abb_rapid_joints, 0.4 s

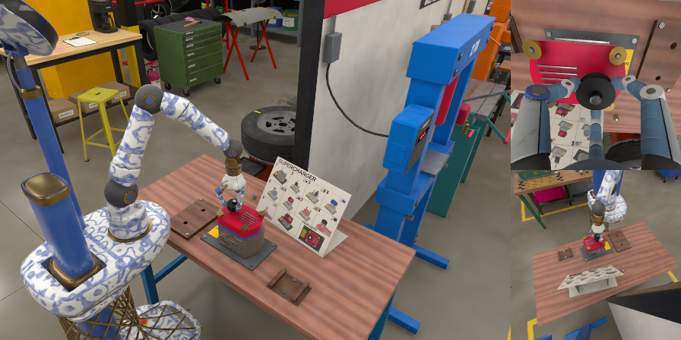R joints 2 24 -40 115 19 48 -116, 385 -232 205, -1 0 -100, 44 90 -1, 50, tips 0 -34 146, 29 16 145, -28 16 146. Torso joints 588. Base. Camera -460 -997 1124, 66 51 -55, 62 -79 0
MoveAbsJ [1.8,23.5,-39.9,115.1,19.3,48.4,-116.2], vmax, fine, tool0;
g_MoveTo 50.4;
Set_thumb [0.0,-33.5,146.1];
Set_index [29.3,16.5,145.5];
Set_middle [-28.1,16.2,145.9];
Set_torso [588.2];
Set_base [0.0,0.0,0.0];

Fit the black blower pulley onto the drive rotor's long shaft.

MoveAbsJ [2.3,24.3,-39.2,115.5,20.1,47.4,-116.7], vmax, fine, tool0;
g_MoveTo 35.7;
Set_thumb [0.0,-22.3,142.9];
Set_index [16.3,7.6,141.4];
Set_middle [-15.1,8.3,141.9];
Set_base [-0.1,0.1,0.0];
